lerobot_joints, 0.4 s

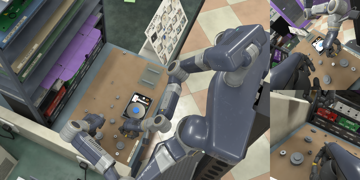R joints -11 35 -85 86 -15 -82 105, 366 167 904, 19 26 -95, 98 -3 19, 0, tips 17 36 106, 19 55 108, 7 44 67, -10 42 60, -22 40 54. L joints 56 71 -78 75 105 -92 -82, 470 249 1040, 0 0 -100, 18 98 0, 10, tips 17 -29 106, 18 -65 107, 6 -43 74, -10 -40 66, -21 -39 60. Torso joints 692. Base. Camera 129 654 2359, 18 -45 -88, -91 -42 3
{"right_j1.pos": -11.1, "right_j2.pos": 34.5, "right_j3.pos": -85.3, "right_j4.pos": 85.6, "right_j5.pos": -15.3, "right_j6.pos": -82.1, "right_j7.pos": 104.7, "right_grip.pos": 0, "right_thumb_x.pos": 17.4, "right_thumb_y.pos": 35.6, "right_thumb_z.pos": 105.8, "right_index_x.pos": 18.6, "right_index_y.pos": 55.5, "right_index_z.pos": 107.9, "right_middle_x.pos": 6.7, "right_middle_y.pos": 43.9, "right_middle_z.pos": 67.1, "right_ring_x.pos": -9.7, "right_ring_y.pos": 41.7, "right_ring_z.pos": 59.5, "right_little_x.pos": -21.7, "right_little_y.pos": 40.4, "right_little_z.pos": 53.8, "left_j1.pos": 55.9, "left_j2.pos": 70.7, "left_j3.pos": -77.7, "left_j4.pos": 74.9, "left_j5.pos": 104.8, "left_j6.pos": -91.9, "left_j7.pos": -81.9, "left_grip.pos": 10, "left_thumb_x.pos": 17.4, "left_thumb_y.pos": -29.3, "left_thumb_z.pos": 106.2, "left_index_x.pos": 17.6, "left_index_y.pos": -64.5, "left_index_z.pos": 107.4, "left_middle_x.pos": 6.5, "left_middle_y.pos": -43.2, "left_middle_z.pos": 74.2, "left_ring_x.pos": -9.7, "left_ring_y.pos": -40.4, "left_ring_z.pos": 66.0, "left_little_x.pos": -21.4, "left_little_y.pos": -38.9, "left_little_z.pos": 59.6, "t1.pos": 691.6, "forward.pos": 0.0, "left.pos": 0.0, "turn_left.pos": 0.0}

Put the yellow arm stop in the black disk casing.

{"right_j1.pos": -13.1, "right_j2.pos": 39.4, "right_j3.pos": -90.0, "right_j4.pos": 84.2, "right_j5.pos": -14.3, "right_j6.pos": -83.9, "right_j7.pos": 90.6, "right_grip.pos": 0, "right_thumb_x.pos": 17.6, "right_thumb_y.pos": 36.9, "right_thumb_z.pos": 105.4, "right_index_x.pos": 18.3, "right_index_y.pos": 53.6, "right_index_z.pos": 107.2, "right_middle_x.pos": 6.6, "right_middle_y.pos": 44.0, "right_middle_z.pos": 67.3, "right_ring_x.pos": -9.8, "right_ring_y.pos": 41.7, "right_ring_z.pos": 59.6, "right_little_x.pos": -21.4, "right_little_y.pos": 40.3, "right_little_z.pos": 53.9, "left_j1.pos": 55.9, "left_j2.pos": 70.7, "left_j3.pos": -77.7, "left_j4.pos": 75.0, "left_j5.pos": 104.8, "left_j6.pos": -91.9, "left_j7.pos": -81.9, "left_grip.pos": 10, "left_thumb_x.pos": 17.4, "left_thumb_y.pos": -29.2, "left_thumb_z.pos": 106.1, "left_index_x.pos": 17.5, "left_index_y.pos": -64.4, "left_index_z.pos": 107.3, "left_middle_x.pos": 6.4, "left_middle_y.pos": -43.3, "left_middle_z.pos": 74.4, "left_ring_x.pos": -9.8, "left_ring_y.pos": -40.4, "left_ring_z.pos": 66.2, "left_little_x.pos": -20.9, "left_little_y.pos": -39.0, "left_little_z.pos": 58.9, "t1.pos": 691.8, "forward.pos": 0.0, "left.pos": 0.2, "turn_left.pos": 0.0}
